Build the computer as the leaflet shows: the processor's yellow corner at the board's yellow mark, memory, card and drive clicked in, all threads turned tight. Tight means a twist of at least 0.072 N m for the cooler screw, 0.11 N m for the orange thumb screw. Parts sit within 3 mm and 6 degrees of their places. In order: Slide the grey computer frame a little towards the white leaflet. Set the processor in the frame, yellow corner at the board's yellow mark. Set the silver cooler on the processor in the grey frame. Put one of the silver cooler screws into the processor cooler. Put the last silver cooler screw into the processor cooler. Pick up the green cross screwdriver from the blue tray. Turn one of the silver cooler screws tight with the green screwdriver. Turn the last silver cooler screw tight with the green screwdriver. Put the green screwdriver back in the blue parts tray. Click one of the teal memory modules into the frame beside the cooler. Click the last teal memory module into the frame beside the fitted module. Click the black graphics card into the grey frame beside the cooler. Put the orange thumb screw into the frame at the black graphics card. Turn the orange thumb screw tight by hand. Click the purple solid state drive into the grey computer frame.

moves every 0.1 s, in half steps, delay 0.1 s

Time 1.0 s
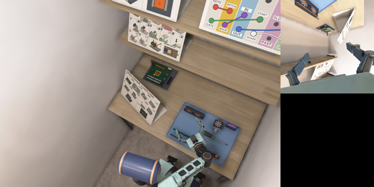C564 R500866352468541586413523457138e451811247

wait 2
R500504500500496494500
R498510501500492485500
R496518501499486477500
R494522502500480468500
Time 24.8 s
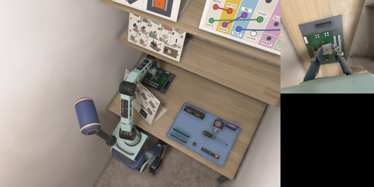C564 R444929485501600502452502412038e408825407

R479554537
R494542515502504501500
R501520503
hold
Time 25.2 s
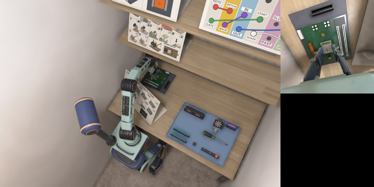C564 R440940492500600500447500415038e408835418

hold
R500500500
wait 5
R502508501
R503516499
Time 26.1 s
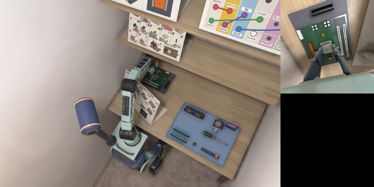C564 R440940492500600500447500415038e408835418

R503514499
R500504500500498500500
hold
R500500500
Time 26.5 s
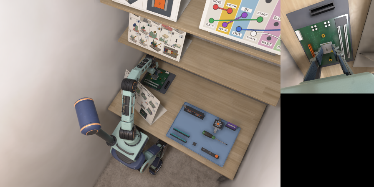C564 R440943492500600500448500415038e408836418

hold
R500504500
R500506500
R500506500
hold
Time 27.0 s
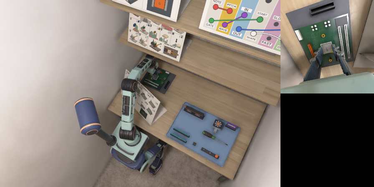C564 R440943492500600500448500415038e408836419

hold
R500500500
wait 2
R500500500500500500510
R502500501500498500509
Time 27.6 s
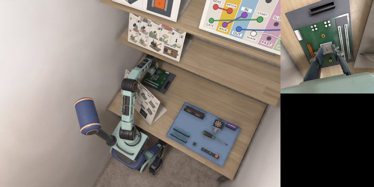C564 R440944492500600500448500415038e408836419

hold
hold
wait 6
R501482498
R504462495
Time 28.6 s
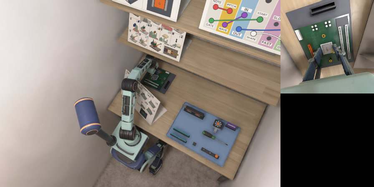C564 R440944492500600500449500414047e409836419

R519446479503500499500
R536442460503500497500
R557444440509500493500
R573450425515500489500
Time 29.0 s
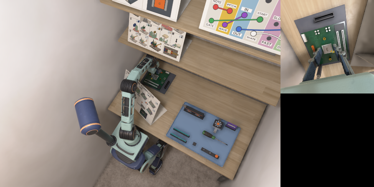C564 R445933488501600502449502414047e409830413

R583456416518500486500
R584464414518498486503
R584472414519498484500
R584476414517500483508
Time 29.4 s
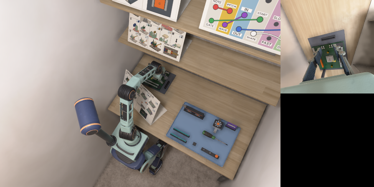C564 R462924470511598515450519415049e409816394

R585480412512500485500
R587482411507500488509
R587484411500500489500
R585486410495500492510
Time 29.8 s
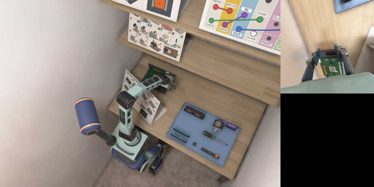C564 R481919451522594526454533418063e410810379

R585490412492500493500
R586490413492502493509
R590492410491502495500
R585496410491500495504
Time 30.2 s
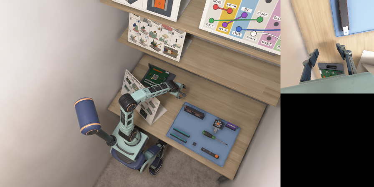C564 R500916431527594522456532416078e414810374

R585498410489502494500
R588498409484502496500
R587504411479502499500
R588506409477504500500
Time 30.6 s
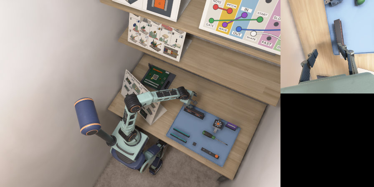C564 R519915411530594514456527414082e423812375

R585508412475504499500
R587512411475502499500
R589520412477502500500
R586526413479504499500
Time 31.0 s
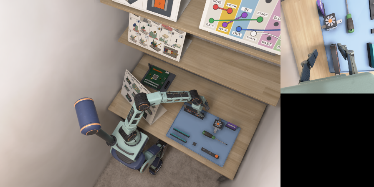C564 R539917392530595496454510412082e436820379

R575534428485502499500
R562540444492500499500
R541540464495500496500
R523534483
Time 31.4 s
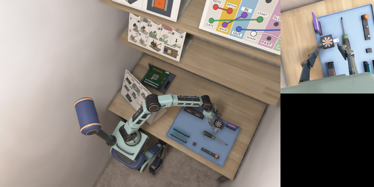C564 R555925375528595485453500412082e451831380

R510518495
hold
hold
hold
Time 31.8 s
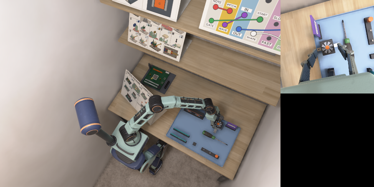C564 R559929373530594484453500412082e454834380

R500500500
hold
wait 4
R497512501500500500497
R496524500499500502494
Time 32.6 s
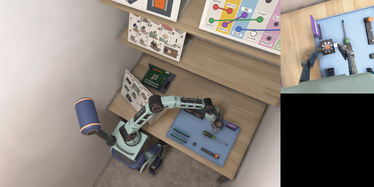C564 R559929373530594484453500412082e454834380

R500530500
R508532497
R509530493
R508526495
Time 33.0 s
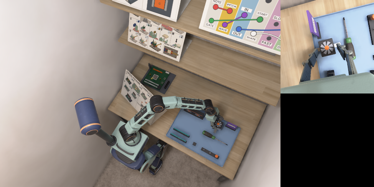C564 R559936373529594483453499412076e456836381

R505514498
R502504501501500498497
hold
R500498500500500500473
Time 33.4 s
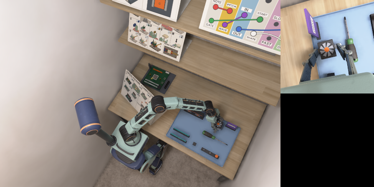C564 R560939372530594484453500412073e458838380

hold
hold
hold
hold
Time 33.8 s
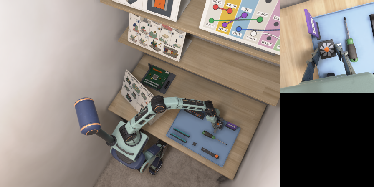C564 R560939372530594484453499412057e458838380

hold
R500480500
R497458501
R489430511502496501500
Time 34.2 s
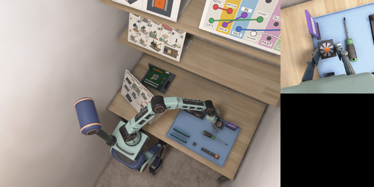C564 R560936372530594484453499412057e457838380

R473416526504490501500
R449418551506484500500
R427436573509480499500
R416452586511474500500
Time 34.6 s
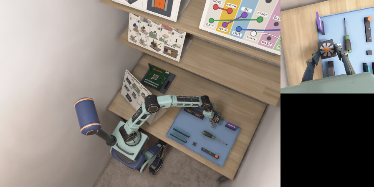C564 R552920380531595490461503408057e449828378

R414466587513470501500
R411474588513468499500
R410478590513466499500
R410484592509464499500
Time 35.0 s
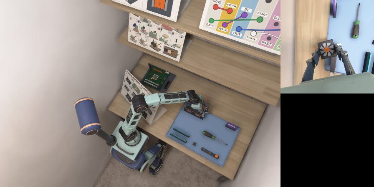C564 R532912400533594507484513402057e431816374

R410488590504464500500
R408490591502464501500
R407492593498462499500
R410496590496462499500
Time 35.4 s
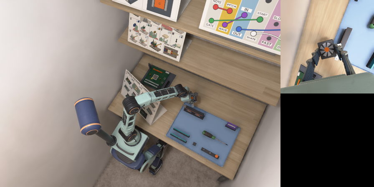C564 R512910420531593518512515402057e419810370

R410498590496462500500
R408500591496460500500
R408502591496460499500
R408504589497462497500
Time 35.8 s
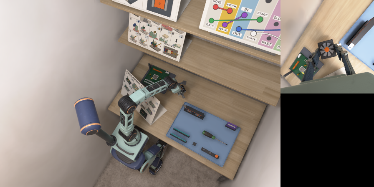C564 R492910440525594523541511409057e413808371

R410506590496464499500
R410510590494466498500
R410514592494466498500
R408516589495468496500
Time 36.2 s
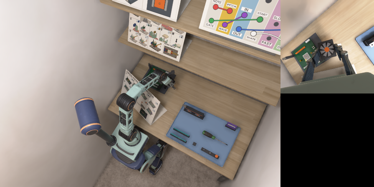C564 R471912460521595525564506423057e410809376

R408520589497470497500
R411526588498474495500
R416532586498476493500
R424540576500480494500
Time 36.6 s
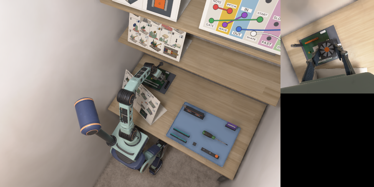C564 R452918480519595526579501439057e409812386

R438546562501484496500
R462546537503490499500
R486538514e510514519
R497522503
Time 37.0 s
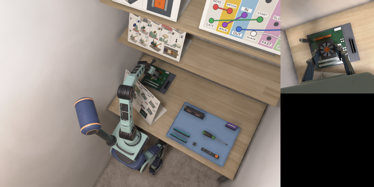C564 R440928492518594528585499447057e407818397

hold
hold
R501498498
hold
hold
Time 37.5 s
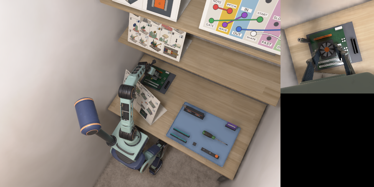C564 R440930492518594529585500447057e409819398

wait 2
R496506499500498500500
R494514498
R497512497
hold
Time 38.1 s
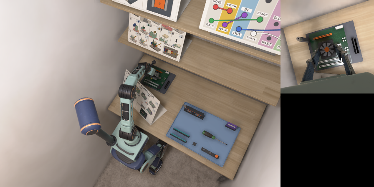C564 R439932491518594529585500448057e409819398

hold
R500498500
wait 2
R499498502
hold
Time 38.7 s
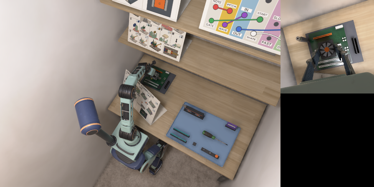C564 R439932491518594529585500448057e409819399

hold
hold
R502502501
R503506499
R501508498
